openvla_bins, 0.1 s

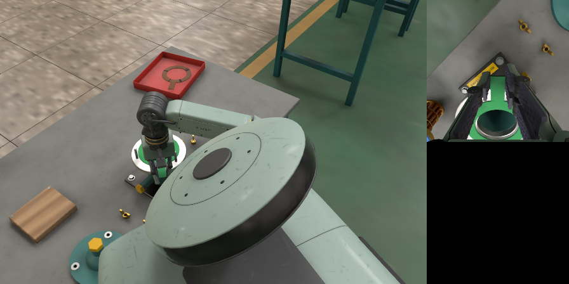R -149 93 1125, 0 70 71, -98 15 -15, 23. Base. Camera 1004, 0 -70 -71

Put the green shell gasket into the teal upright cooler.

128 128 128 129 128 128 85 128 128 128
